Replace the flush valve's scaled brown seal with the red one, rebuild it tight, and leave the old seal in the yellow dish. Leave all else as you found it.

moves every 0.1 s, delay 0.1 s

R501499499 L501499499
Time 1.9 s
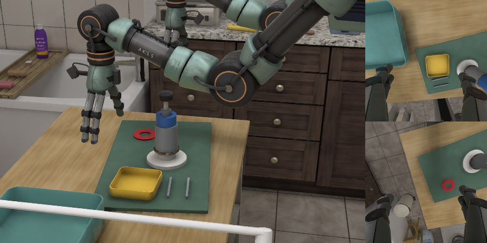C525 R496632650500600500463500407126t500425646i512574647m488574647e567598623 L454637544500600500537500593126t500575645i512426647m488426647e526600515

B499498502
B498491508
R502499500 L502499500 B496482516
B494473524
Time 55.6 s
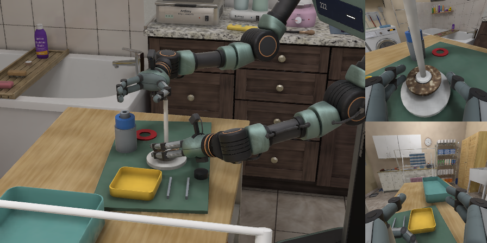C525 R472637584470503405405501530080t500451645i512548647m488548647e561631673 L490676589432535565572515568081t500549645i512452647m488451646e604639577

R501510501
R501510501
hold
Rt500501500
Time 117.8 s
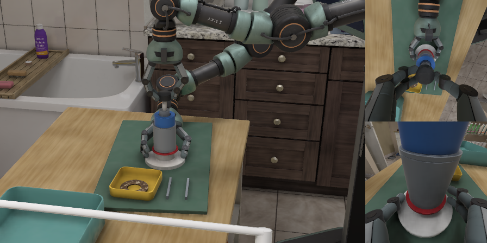C525 R487681590496541409401490500084t500449646i512550646m488550646e557629675 L488638589499600500599501486026t500521644i512477646m488479645e566596593

L501501500500556499500
L501501500500557499500
Rt500501500 L501501500500557500500
L501501500500556500500
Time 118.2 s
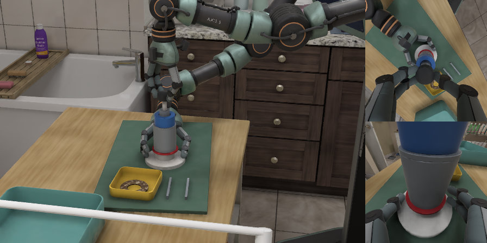C525 R487681590496541409401490500084t500448646i512550646m488550646e557629675 L488638589500600500556500417027t500521644i512477646m488479645e566595592

L501501499500548500500
Rm500499501 L501501499500538499500
L501501499499527499500
L502501499499518500500
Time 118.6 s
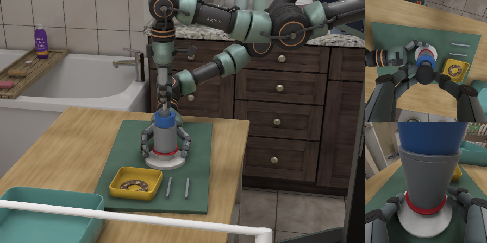C525 R487681590495541409401490500084t500449645i512550646m488550646e557629675 L487638589500600501491501400026t500521644i512477646m488479645e565594592

L502501499500509500500
hold
hold
L502501499500506500500
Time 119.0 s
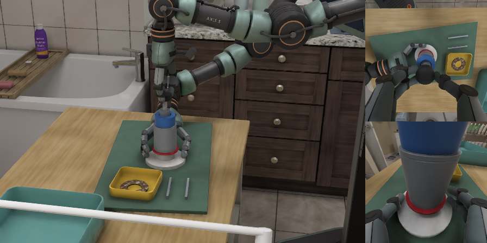C525 R487680590495541409401490500084t500448645i512550646m488550647e557629675 L487638589500600500473500404026t500521644i512477646m488479645e565594592

Rt500502500 L502501499500513500500
Rm500500501 L501501499500519500500
L501501499499522499500
Rm500500501 L501501499499519500500
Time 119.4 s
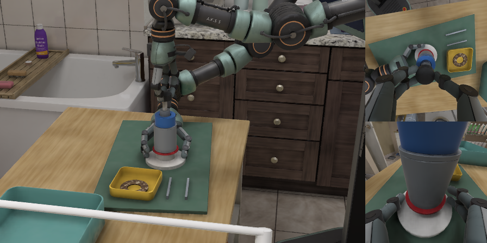C525 R488681590495541409401490500084t500448645i512550646m488550647e557629675 L487638589500600501457500410026t500521644i512477646m488479645e566594592

Rm500500499 L501501499500515500500
L501501499500508500500
L501501499500503500500
Rt500502501
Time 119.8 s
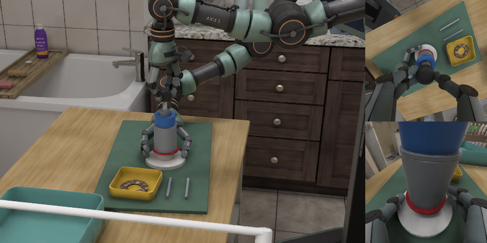C525 R488681589495541409401490500084t500449645i512550646m488550646e557629675 L487638589500600500439500421026t500522644i512477646m488479645e565594592

hold
Rm500499501 L501501499500501500500
L501501499500506500500
L501501499500512500500
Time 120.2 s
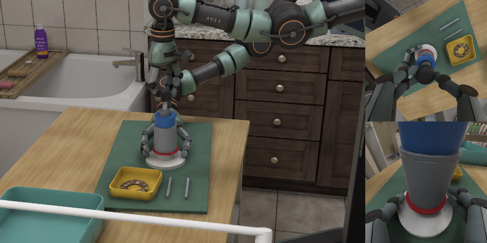C525 R488681589496541409401490500084t500449646i512550646m488550646e557629675 L487638589500600500437500422026t500522644i512477646m488479645e565594592

L501501499499519500500
L501501499499522500500
L501501499500520500500
L501501499500515499500
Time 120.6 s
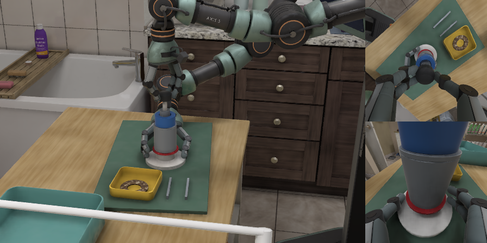C525 R488680590496541409401490500084t500449646i512550646m488550647e557629675 L487638589500600500420500440026t500522644i512477646m488479645e565594593

L501501498500508500500
hold
hold
L501501498500505500500
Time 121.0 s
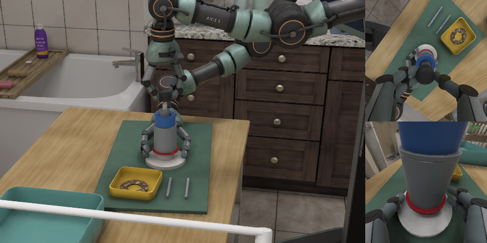C525 R488680590496541409401490500084t500449646i512550646m488550647e557629675 L487638589500600500413500451026t500522644i512477646m488479645e565594592

L501501499500510500500
Rt500502500 L501501499500515500500
L501501499499517500500
L501501498499515500500
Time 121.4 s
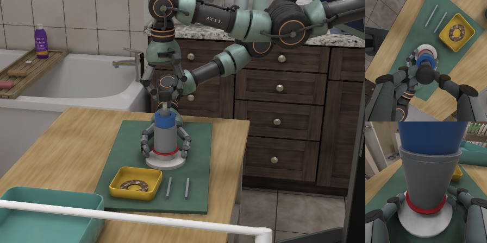C525 R488680590496541409401490500084t500449646i512550646m488550647e557629675 L487638590500600500407500463026t500522644i512477646m488479645e565594592

L500501498500512500500
hold
L501501498500502500500
hold
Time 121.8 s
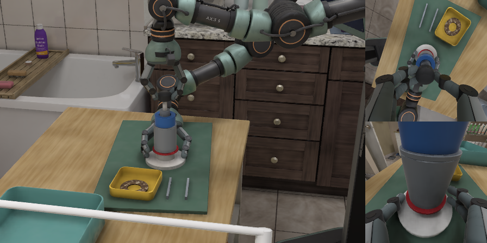C525 R488681590495541409401490500084t500449645i512550646m488550647e557629675 L487638590500600500402500479026t500521644i512477646m488479645e565593592

hold
L500500498t500478491i500520493m500517494
L500499498500501500500t500492498i500507499m500506499
Lt500501500i500499500m500499500
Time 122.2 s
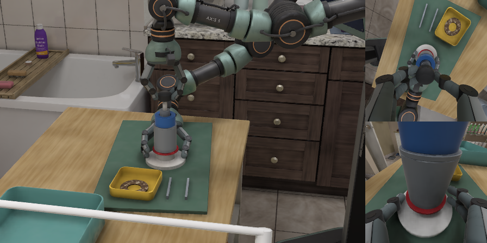C525 R488681590495541409401490500084t500449645i512550646m488550647e557629675 L487638590500600500402500479026t500522644i512477646m488479645e565593592

L501498498t500502500i500498500m500498500
Lt500503500i500497500m500497500
L500499499500499500500t500503500i500496500m500496500
L500500499500493500500t500508500i500494500m500491500
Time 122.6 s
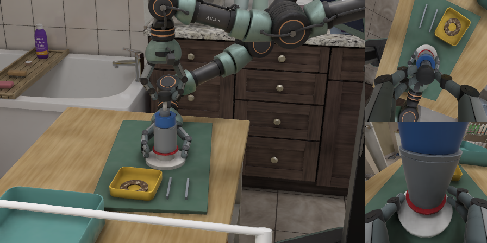C525 R488681590496541409401490500084t500449645i512550646m488550647e557629675 L487638589500600500402500479032t500525645i512475646m488477646e565594592

L500500499500486500500
L501500499500475500500i500496500
L501499500500466500500
L501499500500461500500t500501501m500499501
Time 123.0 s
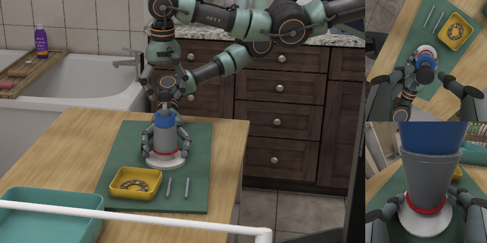C525 R488681590496541409401490500084t500449645i512550646m488550647e557629675 L487637589500600500408500460046t500532645i512469646m488469646e565593592

L500500499500463500500
L500500499500476500500
hold
hold
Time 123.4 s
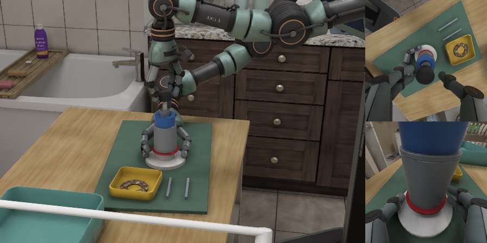C525 R488681590496541409401490500084t500449645i512550646m488550647e557629675 L487637589500600500438500422049t500533646i512468646m488467647e565594592

hold
L501501499t500491500i500508500m500509500
Lt500488500i500512500m500513500
Lt500494500i500504500m500505500
L500501500t500491497i500507498m500508498
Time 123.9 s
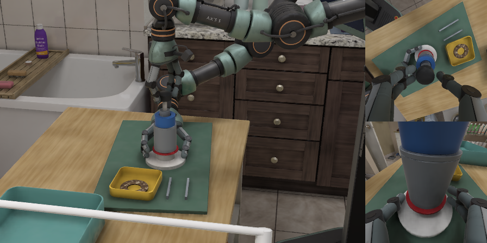C525 R488681590496541409401490500084t500449645i512550646m488550647e557629675 L488638589500600500438500421036t500527646i512474647m488474647e565594592

Rt500501501 L500502500500503500500t500481493i500514496m500515495
L500502500500506500500t500472487i500523492m500523491
L500502500500509500500t500470485i500524491m500524490
Rm500500499 L500502500500511500500t500470485i500524491m500524491
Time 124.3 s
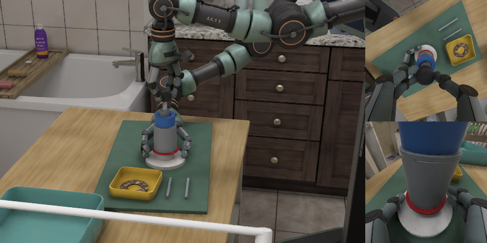C525 R488680590496541409401490500084t500449646i512550646m488550647e557629675 L487638589500600500435500424028t500522645i512478646m488478646e565594592

L500501499500510500500
L500501500500508500500i500524491
Rt500501500m500499500 L500501500500505500500m500524491
hold
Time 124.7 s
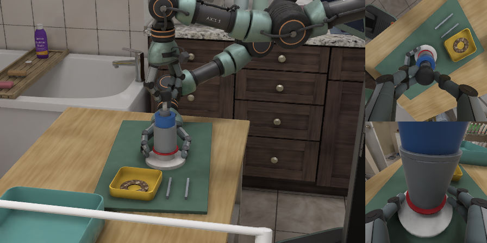C525 R488681590496541409401490500084t500449646i512550646m488550646e557629675 L487638589500600500426500433026t500521644i512478646m488478646e565594592

Rm500499501
hold
hold
Rt500501500m500499501 L500501499500504500500
L500501500500508500500
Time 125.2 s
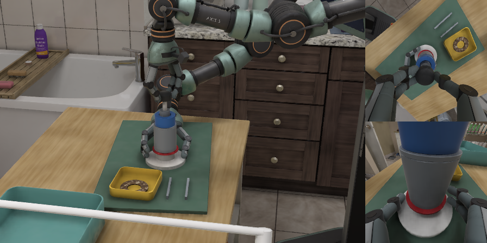C525 R488681590496541409401490500084t500449646i512550646m488550646e557629675 L487638589500600500425500434026t500521644i512478646m488479646e565594592

L500501500500511500500
L500501500500512500500
Rt500501500 L501501499500512500500
L501501499500510500500
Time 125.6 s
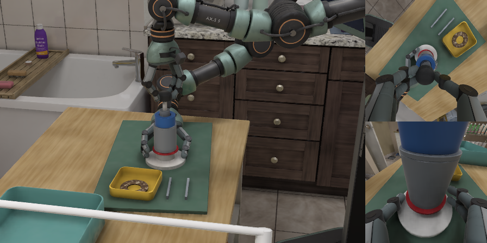C525 R488681590495541409401490500084t500449646i512550646m488550647e557629675 L487638589500600500416500445026t500521644i512478646m488480646e565593592

Lt500471487m500522492
hold
hold
Rt500499500i500502500m500502500 L501500498t500485495i500513497m500511497
R503507502 Lt500500499i500501500m500501500
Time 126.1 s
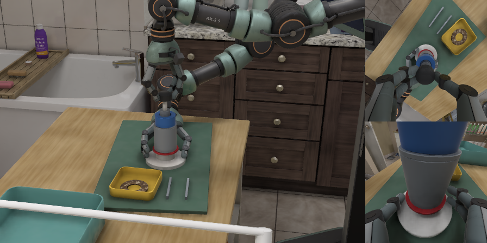C525 R488681590495541409401490501084t500448645i512550646m488550647e558629675 L487638590500600500413500450026t500522644i512478646m488480646e565593592

Rm500503500 L501499498t500501500i500499500m500499500
R503505502t500498500 Lt500502500i500498500m500497500
R503498502 Lt500503500i500497500m500496500
R503492504m500503500 L501498498t500508500i500492500m500490500
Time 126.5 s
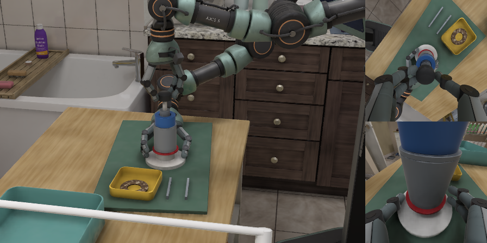C525 R488680590495541409401490501085t500448645i512551646m488551647e558629675 L487638589500600500413501451031t500524645i512475646m488477646e565594592

R502488513m500503500 L501486499t500512501i500487500m500485500
R501485524m500501500 L502473499i500490500m500485500
R501485534m500499500 L502464496i500495500m500492500
R501483537m500499500 L501466491m500499500
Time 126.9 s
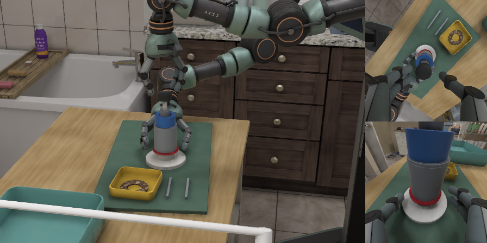C525 R488676597495542410401489500089t500447645i512551646m488553647e562634679 L487631588500600500413500451055t500535646i512464646m488463646e565592592

R500479537 L500474490
R500476532 L501484493t500501500
R500480523 L502491496
R501487514 L502495498
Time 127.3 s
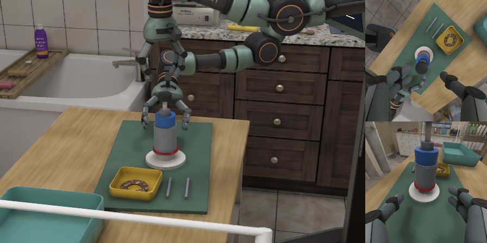C525 R488667611495542410401489500088t500446645i512551646m488553647e566639689 L486621585500600500413500451056t500537646i512464646m488463646e563584589

R501493506
R501496502
hold
hold
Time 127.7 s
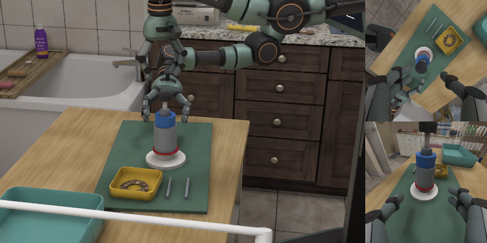C525 R488665614495542409401489500088t500446645i512551646m488553647e567640692 L486621585500600500413500451056t500537646i512464646m488463646e563584589

hold
hold
hold
L504498501
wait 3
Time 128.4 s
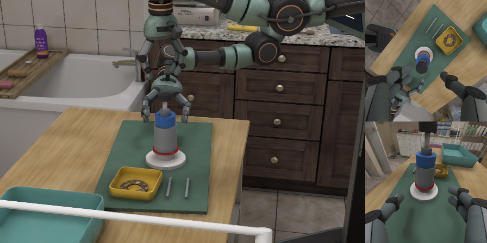C525 R488665614495542409401489500088t500446645i512551646m488553647e566640692 L486621585500600500413500451056t500537646i512464646m488463646e563584589

hold
hold
hold
hold
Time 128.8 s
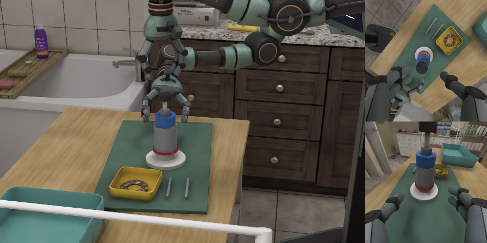C525 R488665614495542409401489500088t500446645i512551646m488553647e566640692 L487621585500600500413500451056t500537646i512464646m488463646e563584589

hold
hold
hold
hold
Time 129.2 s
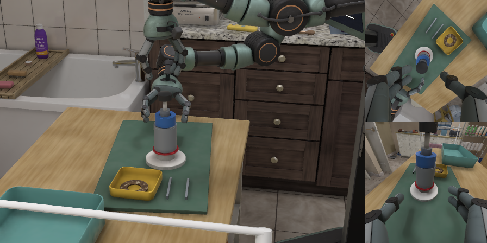C525 R488665614495542409401489500088t500446645i512551646m488553647e566640692 L487621585500600500413500451056t500537646i512464646m488463646e563584589

done
